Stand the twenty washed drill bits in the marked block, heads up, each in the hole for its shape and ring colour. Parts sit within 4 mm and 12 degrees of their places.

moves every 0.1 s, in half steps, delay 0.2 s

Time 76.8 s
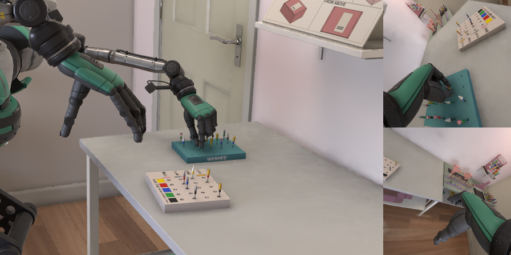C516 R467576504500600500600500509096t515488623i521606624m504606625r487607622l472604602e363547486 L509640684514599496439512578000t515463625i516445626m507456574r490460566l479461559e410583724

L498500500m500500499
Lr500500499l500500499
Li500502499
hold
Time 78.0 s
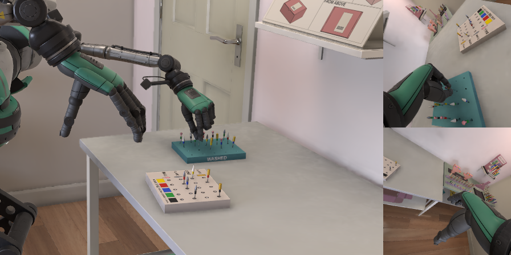C516 R467576504500600500600500509096t515488623i521606624m504606625r487607622l472604602e363547486 L508631682520598502439511578000t515463624i516446626m507456573r490460565l478461558e406581726

L471476406500484502500
L470490398500482500500e519488493
L469498396500480500500
L469498396500478500500
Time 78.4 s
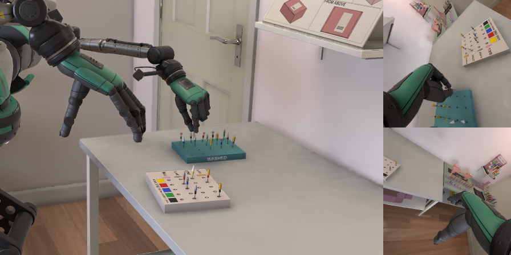C516 R467576504500600500600500509096t515488623i521606624m504606625r487607622l472604602e363547486 L503625664520598505431511571000t515463624i516446626m507456573r490460565l478461558e408578725

L469498396500476500500
L469498396500476500500
L469502396500478500500
L470506398500480500500e574500448
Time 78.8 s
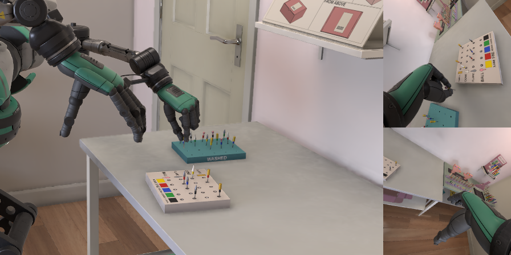C516 R467576504500600500600500509096t515488623i521606624m504606625r487607622l472604602e363547486 L497625643519598508420510559000t515463624i516446626m507456573r490460565l478461558e417578721

L474520407500482500500e570504447
L479536425500486500500e558514451
L485544450500490500500
L494538477
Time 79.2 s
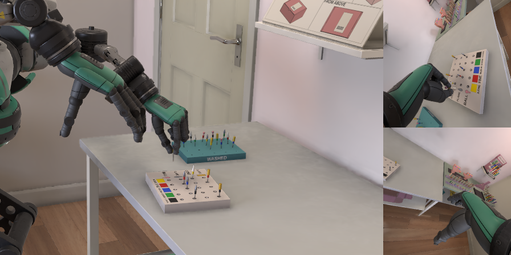C516 R467576504500600500600500509096t515488623i521606624m504606625r487607622l472604602e363547486 L491629624518598511413510549000t515463624i516446626m507456573r490460565l478461558e431579711

L497526494500498500500
hold
hold
hold
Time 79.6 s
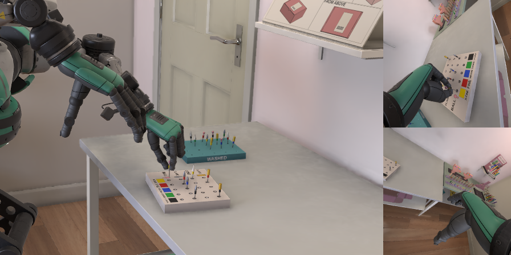C516 R467576504500600500600500509096t515488623i521606624m504606625r487607622l472604602e363547486 L490634621517598512412510546000t515463624i516446626m507456573r490460565l478461558e434582708

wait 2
L500504500
L502508500502500500500
L500512500
L500514500
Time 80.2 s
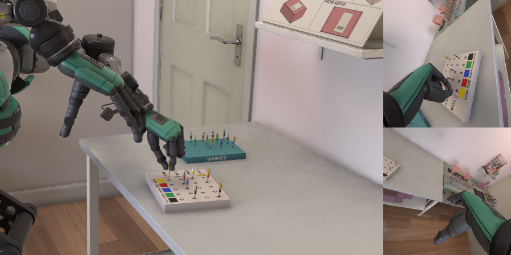C516 R467576504500600500600500509096t515488623i521606624m504606625r487607622l472604602e363547486 L490635621517598512412510547000t515463624i516446626m507456573r490460565l478461558e434583708

L500516500
L500516500
hold
hold
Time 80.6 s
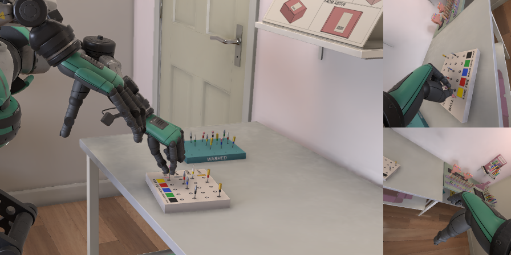C516 R467576504500600500600500509096t515488623i521606624m504606625r487607622l472604602e363547486 L491638621518598513412510547000t515463624i516446626m507456573r490460565l478461558e434584707

hold
Lt500499500i500501500
Lt500499500i500501500
Lt500501500i500499500
